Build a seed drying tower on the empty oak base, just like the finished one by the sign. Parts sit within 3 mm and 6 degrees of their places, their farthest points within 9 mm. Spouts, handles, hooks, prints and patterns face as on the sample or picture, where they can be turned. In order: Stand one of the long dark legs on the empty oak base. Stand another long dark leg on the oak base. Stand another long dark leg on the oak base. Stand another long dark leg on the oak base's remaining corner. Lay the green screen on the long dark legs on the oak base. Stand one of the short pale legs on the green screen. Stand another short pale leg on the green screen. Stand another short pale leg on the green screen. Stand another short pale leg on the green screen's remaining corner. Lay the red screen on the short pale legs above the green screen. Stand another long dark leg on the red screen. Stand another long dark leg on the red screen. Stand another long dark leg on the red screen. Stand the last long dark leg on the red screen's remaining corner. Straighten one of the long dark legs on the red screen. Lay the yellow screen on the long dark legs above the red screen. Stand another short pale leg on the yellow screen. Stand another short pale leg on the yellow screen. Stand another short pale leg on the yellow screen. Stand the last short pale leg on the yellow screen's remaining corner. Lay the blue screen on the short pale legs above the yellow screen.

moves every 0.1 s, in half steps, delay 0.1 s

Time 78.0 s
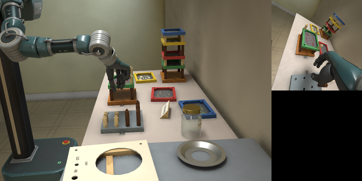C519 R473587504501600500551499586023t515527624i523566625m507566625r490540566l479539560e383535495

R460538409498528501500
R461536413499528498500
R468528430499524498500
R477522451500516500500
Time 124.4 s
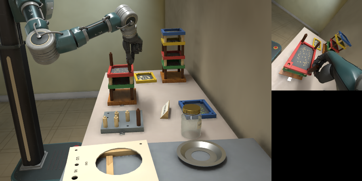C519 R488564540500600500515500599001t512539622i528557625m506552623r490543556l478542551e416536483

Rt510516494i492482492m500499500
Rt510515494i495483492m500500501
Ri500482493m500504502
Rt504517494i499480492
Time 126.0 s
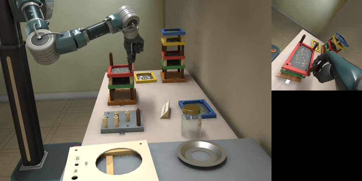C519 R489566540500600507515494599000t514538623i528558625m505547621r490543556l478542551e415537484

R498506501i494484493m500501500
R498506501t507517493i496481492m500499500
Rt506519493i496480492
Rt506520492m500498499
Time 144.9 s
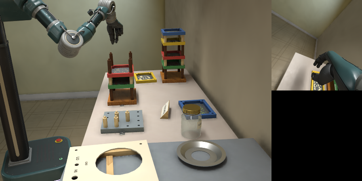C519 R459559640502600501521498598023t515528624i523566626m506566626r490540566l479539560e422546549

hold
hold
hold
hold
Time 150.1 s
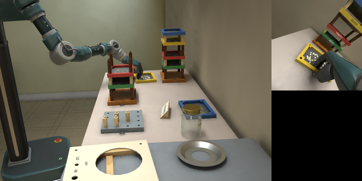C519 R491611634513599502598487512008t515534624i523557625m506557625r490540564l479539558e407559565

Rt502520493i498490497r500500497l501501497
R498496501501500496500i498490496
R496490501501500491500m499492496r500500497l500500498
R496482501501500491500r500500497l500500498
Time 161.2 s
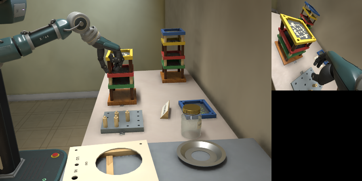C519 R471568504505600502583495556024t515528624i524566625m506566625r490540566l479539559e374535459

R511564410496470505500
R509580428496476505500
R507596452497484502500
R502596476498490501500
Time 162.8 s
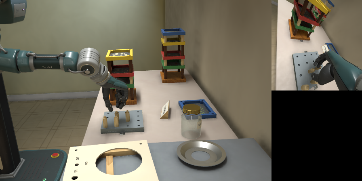C519 R474596484501600500569499573024t515528624i524566625m506566625r490540566l479539559e378539463

hold
R500514503
R502530503t500502500i500498500m500498500
R501542504t500504500i500496500m500496500
R498536501t500504500
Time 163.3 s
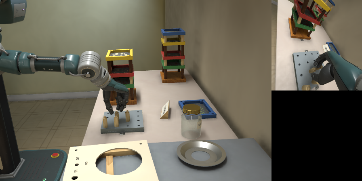C519 R475601484500600500569499573020t515529624i524565625m506565625r490540566l479539559e379540465

R496522501t500504500i500496500m500496500
R498508501t500504500i500496500m500496500
Rt500504500i500496500m500496500
Rt500504500i500496500m500496500
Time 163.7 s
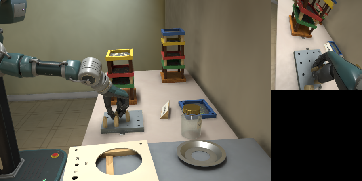C519 R475604484501600500569499573011t515534624i524560625m506560625r490540566l479539559e379541466

R497496502t500499500m500501500
R497490502t500507498i499498499m500497499
R498470501t501515495i499495498m500494497r500500497l500500498
R498446501t502517494i499494498m500493497l501500497
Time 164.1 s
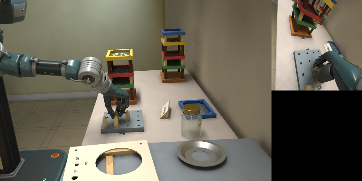C519 R474602484500600500569500573008t515535624i523558625m506559625r490540565l479539559e379541465

R498416501t501512496i499495498m500494497r500500497
R500396503t501512496i499494498m499493497r500500497l501501498
R502386509r500500497l501501498
R501388522r500500497l500500498
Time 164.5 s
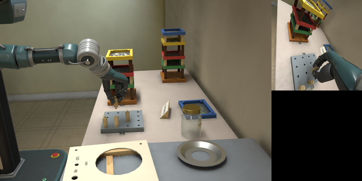C519 R475583485501600500569499572007t515536624i524558625m506559625r490540561l479540555e378535460

R503398545r500500497l500500498
R507410567
R510430587r499501498l500501498
R513444598
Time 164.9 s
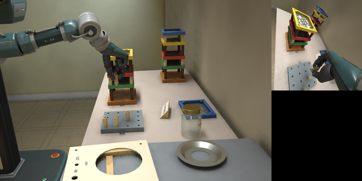C519 R476565496501600500569500572007t515536624i524558625m506559625r490540558l479540553e383531459

R513452605
R512454608501500502500r500501499l500501499
R511456606
R511456606
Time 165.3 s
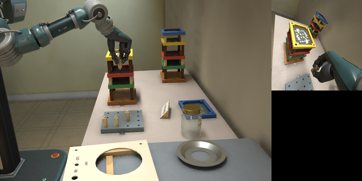C519 R479556517500600500569500572007t515536624i524558625m506559625r490541557l478541552e393533466

R511456606r500501499
R512454608
R513454605
R513454605500500500500
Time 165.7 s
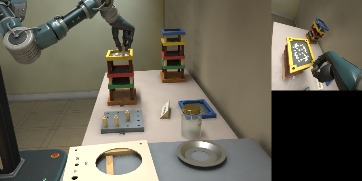C519 R481547538500600500569500573007t515536624i524558625m506559625r490542556l478542551e405533477

R511456606
R512456608
R512458608
R511464606
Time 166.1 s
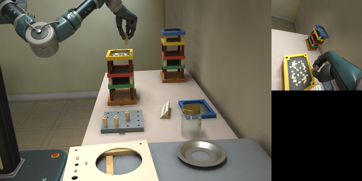C519 R484539559500600500569500572007t515536624i524558625m506559625r490542556l478542551e417530491

R510496597500500500500
R507530584
R505552554i498494498m500492497r500501500
R501550524t501513496i498493498
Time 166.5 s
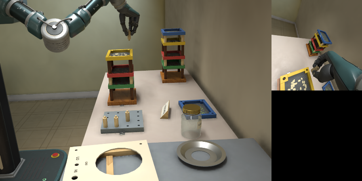C519 R486542575500600500569500573007t515536624i524558625m506559625r490542556l478542551e422531502

R499532506t501515495
R498512501t501512496i499494498m500493497
R498500501
hold
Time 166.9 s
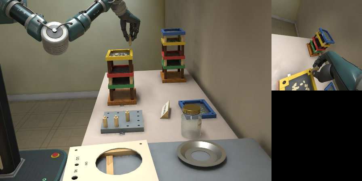C519 R486546576500600500569500573007t515536624i523558625m506559625r490543556l478542551e420533502

hold
R497510502
R498520504
R498524504
R500518503
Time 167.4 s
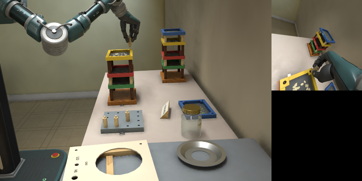C519 R486549576500600500569500573007t515536624i523558625m506559625r490543556l478542551e419534502

R498512501
R498508501
R497508502
R494512502
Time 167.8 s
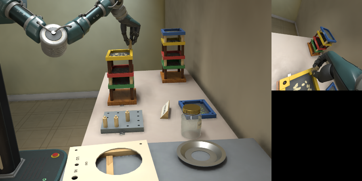C519 R487551576500600500569500573007t515536624i523557625m506559625r490543556l478542551e419535502

R494518502
R496522501
R496522501498500501500t501515495i499494498m500492497
Rt501517494i499493498m500491497
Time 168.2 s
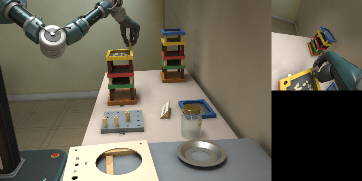C519 R486553576501600501569499573007t515536624i523557625m506559625r490543556l478542551e418536502

Rt501517493i499493497m500491496
hold
Rm500490496
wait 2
R496508501
R496504501t500513496i498495498m499493497
R497502502t500504499i499498500m500497499
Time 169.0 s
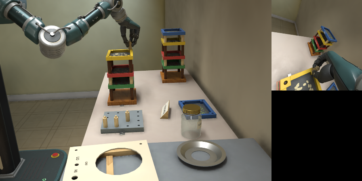C519 R486553576501600500569499573006t516537623i524556624m506559625r490543556l478542551e418536502

Rt500499500i500501500m500501500
R498502501t500499500
R497500500t500499500i500502500m500502500
R496496501t500498500i500503500m500502500
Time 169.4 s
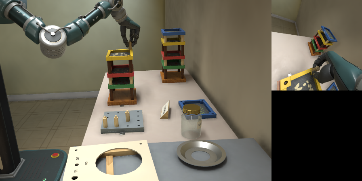C519 R486553576500600500569500573010t515534624i524558624m506560625r490543556l478542551e418536502

R497488502t500495500i500506500m500505500r500499501l500499501
R498470501t500495500i500507500m500505500r500498504l500498504
R498448497t500496500l500499503
R498434474i500503501r500499507l501499505
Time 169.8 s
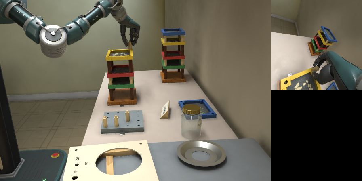C519 R486550576500600500569500572020t515530624i524564624m506566625r490541559l478540554e419534502

R498436447t500498501l501499504
R495472416r500500504l501499504
R495512402r500500502l500500502
R494540395
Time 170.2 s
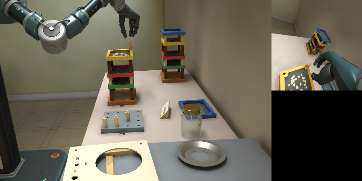C519 R486541564500600500569500572024t515527625i524566625m506567625r490541565l479539559e417531493

R497544395r500500501l500500501
R495546396
R495546396
R496546396
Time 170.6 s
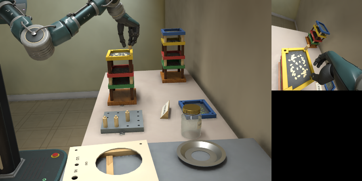C519 R485550543500600500569500573024t515527625i524566625m506567625r490541566l479539560e407534479

R497544395
R496546396499500498500
R496546396
R496546396
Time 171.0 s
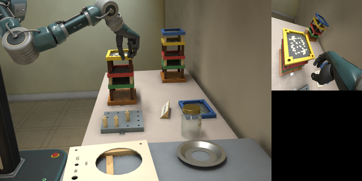C519 R485560521500600500569500573024t515527625i524566625m506567625r490541566l479539560e397533470

R496544396
R496544396
R495548399
R495560406
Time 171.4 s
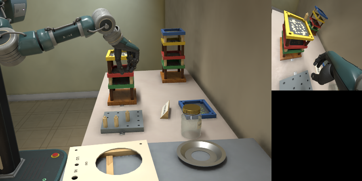C519 R485569500500600500569500573024t515527625i524566625m506567625r490541566l479539560e390532464

R496574421
R497590442
R498598467
R498586487
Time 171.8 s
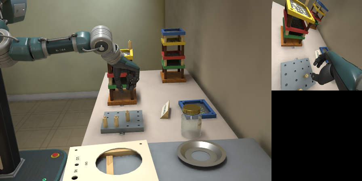C519 R485585485500600500569500573024t515527625i524566625m506567625r490541566l479539560e389535465

R498562497
R497532502
R497512502
hold
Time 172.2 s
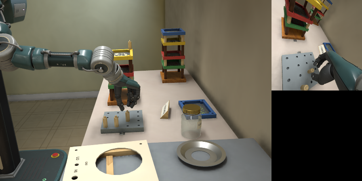C519 R485596484500600500569500573024t515527625i524566625m506567625r490541566l479539560e389538468

hold
hold
R500514503
R500530503t500504500i500497500m500498501
R500540503t500506500i500495500m500496501
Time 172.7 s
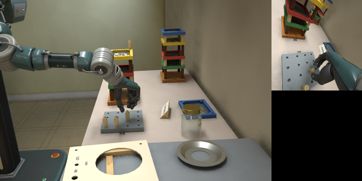C519 R485599484500600500569500573023t515528625i524566625m506566625r490541566l479539560e390538469

R498534501t500506500i500495500m500495500
R498522501t500506500i500495500m500494500
Rt500505500i500495500m500494500
Rt500505500i500495500m500495500
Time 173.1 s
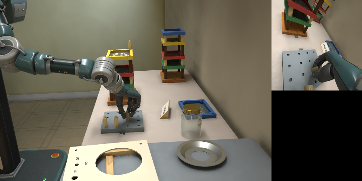C519 R485604484500600500569500573010t515534625i524559626m506560626r490541566l479539560e391540471

Rt500505498i499498499m500498498
R498496501t501513495i498496498m500495497r500500498l500500498
R498490501t502519493i498493497m500493496r500500497l501500497
R498470501t502519493i498491497m499491496
